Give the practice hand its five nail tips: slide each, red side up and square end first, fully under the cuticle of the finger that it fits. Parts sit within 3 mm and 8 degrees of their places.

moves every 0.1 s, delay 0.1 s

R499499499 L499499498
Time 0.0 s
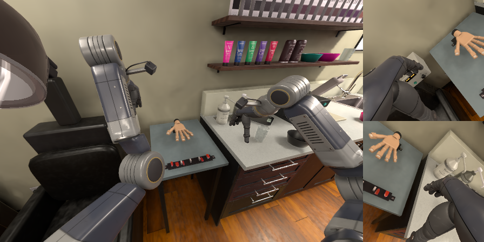C531 R561576354500600500488500599096t515488623i521606624m504606625r487607622l472604602e611571287 L455554359500600500512500401096t515512623i521394624m504394625r488393622l472396602e473569302 E492532

R499497499 L499497498
R499491498e499492501 L499492499e500493500
R499484498e500485500 L499485499e500485500
R499478498e499479501 L499478498e499479500
R499473498e499476502 L499474498e499475501
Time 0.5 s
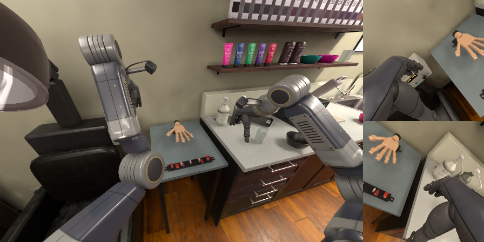C531 R561575354500600500488500599096t515488623i521606624m504606625r487607622l472604602e611571287 L455553359500600500512500401096t515512623i521394624m504394625r488393622l472396602e473568302 E492532

R499475499e499478502 L498476498e499477501
R499481499e499482501 L498481499e499482500
R499481499e499481501 L499481499e500481500
R499480499e499481501 L499480499e500481500
R499479498e499481501 L499479498e500480500
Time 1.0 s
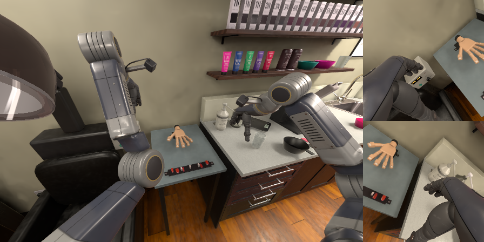C531 R561574354500600500488500599096t515488623i521606624m504606625r487607622l472604602e611570287 L455552359500600500512500401096t515512623i521394624m504394625r488393622l472396602e473567302 E492532

R499478498e499478500 L499478498e499479500
R499478498e500478500 L499478498e500479500
R499481499e500482500 L499482498e500482500
R499488499e500487500 L499488499e501488499
hold
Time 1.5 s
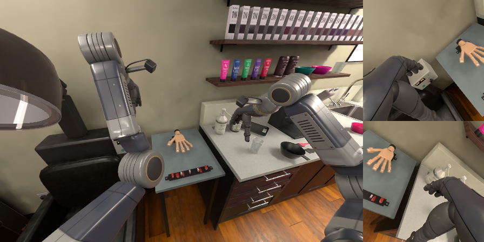C531 R561575354500600500488500599096t515488623i521606624m504606625r487607622l472604602e611571287 L455553359500600500512500401096t515512623i521394624m504394625r488393622l472396602e473568302 E492532

hold
hold
hold
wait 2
L498501498
L495506499500501500500
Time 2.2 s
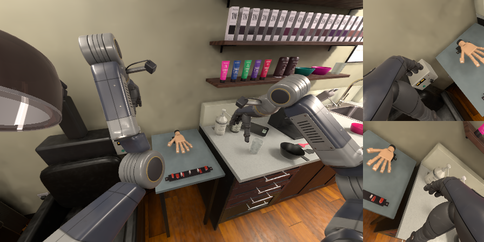C531 R561575354500600500488500599096t515488623i521606624m504606625r487607622l472604602e611571287 L455553359500600500512500401096t515512623i521394624m504394625r488393622l472396602e473568302 E492532

L491512501
L488517502499502501500e489516502
L484522501499503502500e484520503
L480528500499503502500e484525501
L477533499498503502500e481529500
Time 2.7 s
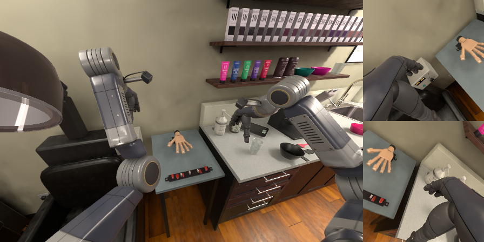C531 R561576354500600500488500599096t515488623i521606624m504606625r487607622l472604602e611571287 L450561361498600499509499400096t515512623i521394624m504394625r488393622l472396602e469576303 E492532

L475537498498504502500e478532498
L473541495498505502500e476535495
L470544492498505502500e474538491
L468547488498505501500e473540487
L468548483498506501500e473540482
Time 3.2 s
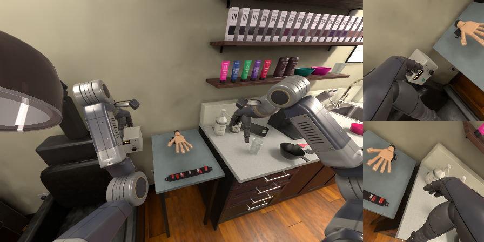C531 R561576354500600500488500599096t515488623i521606624m504606625r487607622l472604602e611571287 L436583359494600496501496400096t515512623i521394624m504394625r488393622l472396602e457594301 E492532

L469548478498507501500e474540477
R499499498 L470548474498507501500e475540472
L472548470499507501500e477539468
L476546466499507500500e480537464
L480543463499507499500e484533461
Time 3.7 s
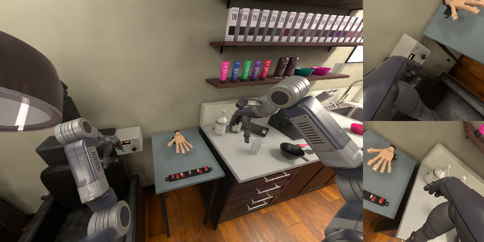C531 R561576354500600500488500599096t515488623i521606624m504606625r487607622l472604602e612571287 L418612346491599493487492401096t515512623i521394624m504394625r488393622l472396602e441621283 E492532

L483540461499507499500e488529459
L488536459500507498500e492526458
L493532459500507498500e496522458
L497528460500507498500e500518459
L501524462501506497500e503515461
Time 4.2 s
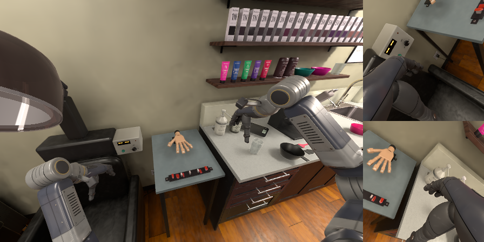C531 R561576354500600500488500599096t515488623i521606624m504606625r487607622l472604602e612571287 L412631327492600494475492403096t515512623i521394624m504394625r488393622l472396602e438633264 E492532

L503520465501505497500e506512464
L505516468501505497500e507508467
L507512471501505497500e509506471
L508509475502504497500e510504475
L508507479502503498500e509503479
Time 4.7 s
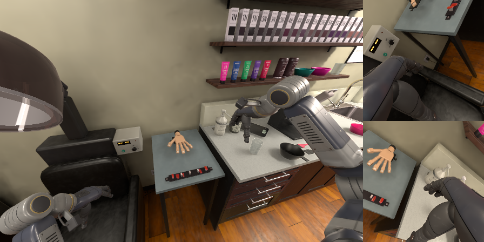C531 R561576354500600500488500599096t515488623i521606624m504606625r487607622l472604602e612571287 L414642309497600497465496406096t515512623i521394624m504394625r488393622l472396602e441639244 E492532

L507505483501502498500
L505503487501502498500
L503502492
L502501496
L501500498
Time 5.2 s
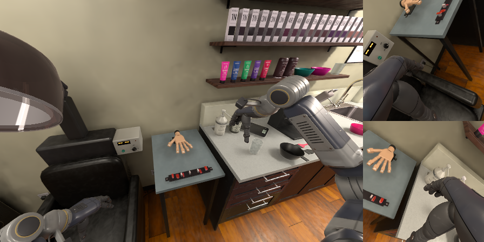C531 R561576354500600500488500599096t515488623i521606624m504606625r487607622l472604602e611571287 L417644301500600500461500408096t515512623i521394624m504394625r488393622l472396602e445640236 E492532

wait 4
L499499498
hold
hold
hold
R499499499
R496499499501498500500
R491500499502496501500e495509505
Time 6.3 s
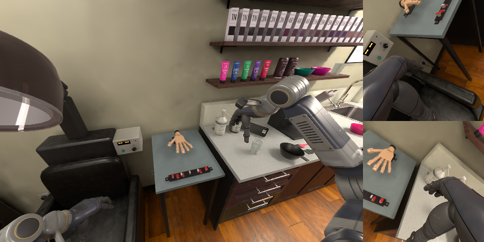C531 R560576355500600500487500599096t515488623i521606624m504606625r487607622l472604602e611571287 L418644300500600500461500408096t515512623i521394624m504394625r488393622l472396602e445640235 E492532

R487501499502495502500e492515508
R483502499503493503500e489519510
R479503498504491503500e487523511
R476503498505490504500e483527512
R473504497505490505500e480529512
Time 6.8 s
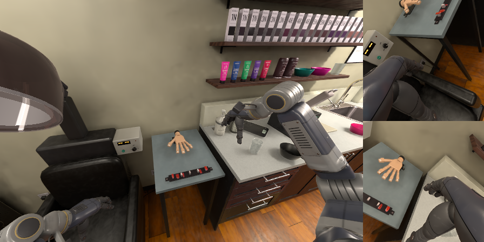C531 R552577355495600505474493596096t515488623i521606624m504606625r487607622l472604602e607580291 L418644300500600500461500408096t515512623i521394624m504394625r488393622l472396602e445640235 E492532

R471505496505489505500e477532511
R471506494506489506500e473535509
R471507493506489507500e469539506
R472509492506490507500e465540503
R473512490506491507500e463540499
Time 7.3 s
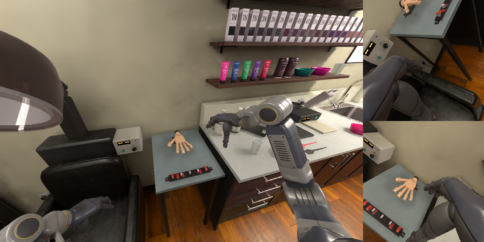C531 R534581353480597515456478587096t515488623i521606624m504606625r487607622l472604602e590602297 L418644300500600500461500408096t515512623i521394624m504394625r488393622l472396602e445640235 E492532

R475515488505492507500e461540494
R477518487504493506500e459539488
R480521486504494505500e459537482
R483524484502495505500e460535477
R486528483501497503500e462532472
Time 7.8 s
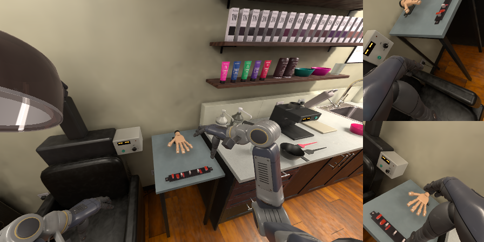C531 R523590347468593519449466579096t515488623i521606624m504606625r487607622l472604602e572620292 L418644300500600500461500408096t515512623i521394624m504394625r488393622l472396602e445640235 E492532

R490532481500499501500e466529467
R493534479498499500500e470525463
R496535476497499498500e474521460
R500536474497500496500e479517458 L500500499
R504537473496500494500e484514458
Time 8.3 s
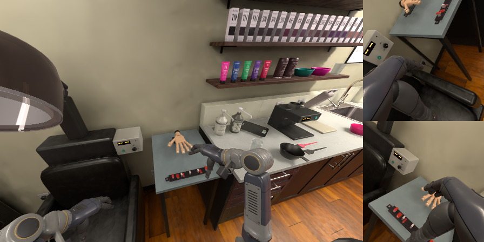C531 R519611335468594515447469579096t515488623i521606624m504606625r487607622l472604602e552637268 L418644300500600500461500408096t515512623i521394624m504394625r488393622l472396602e446640235 E492532

R506536472495500493500e488510459
R509533472495500492500e493506460
R511530472495500491500e497504463
R513527473496499490500e500502466
R514524475496499490500
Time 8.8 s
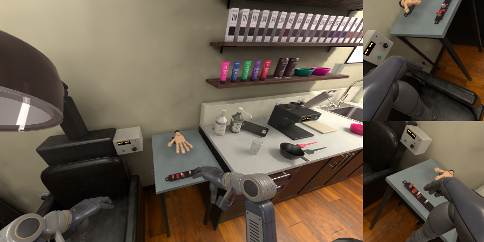C531 R524629320483598507443485581096t515488623i521606624m504606625r487607622l472604602e548640246 L418644301500600500461500408096t515512623i521394624m504394625r488393622l472396602e446640235 E492532

R514520477496499491500
R513516480496499492500
R511512483497499493500
R509509486498499494500e506498486
R507506490499499496500
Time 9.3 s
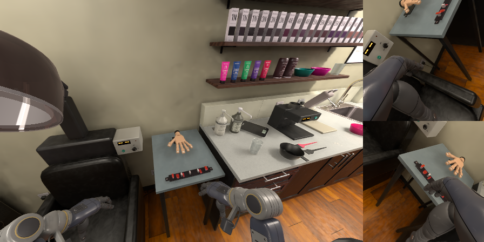C531 R531638309498600501441498580096t515488623i521606624m504606625r487607622l472604602e550639234 L418644301500600500461500408096t515512623i521394624m504394625r488393622l472396602e445640236 E492532

R504503494499499498500
R502501498500500499500
hold
R500500499
hold
hold
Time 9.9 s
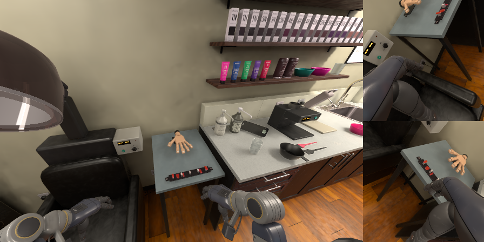C531 R532639308500600500440500580096t515488623i521606624m504606625r487607622l472604602e551639233 L418644301500600500461500408096t515512623i521394624m504394625r488393622l472396602e445640236 E492532

hold
hold
R501499498
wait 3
Rm500499500
Ri498500500m500488501r500494501l500499500
Ri496500500m500457488r500467498l502482507
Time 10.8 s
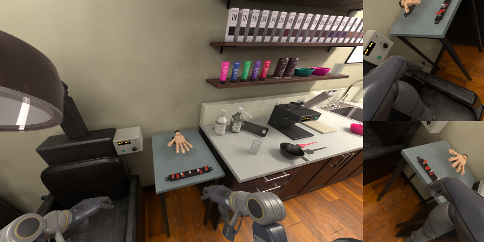C531 R533638308500600500440500580096t515488623i521606624m504606625r487607622l472604602e551639232 L418644301500600500461500408096t515512623i521394624m504394625r488393622l472396602e445640236 E492532

Ri495500500m501442464r502439474l505451500
Rm502457455r502446453l507438474
Ri498500500m502481466r504471452l505458454
Rm501496486r502493474
Rm501498493r500499492l501500481
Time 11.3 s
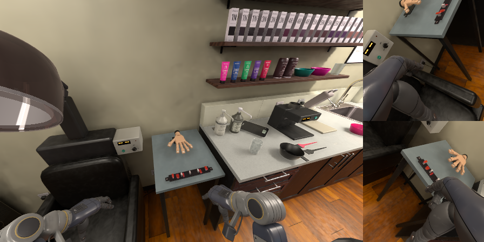C531 R533638308500600500440500580072t515488623i516605624m506544580r490540574l478538571e551639232 L418644301500600500461500408096t515512623i521394624m504394625r488393622l472396602e445640236 E492532

Rm500500495r500500495l501501493
B502499501
Rr500501497 B507494503
B516486505
Rr500500499 B525478508
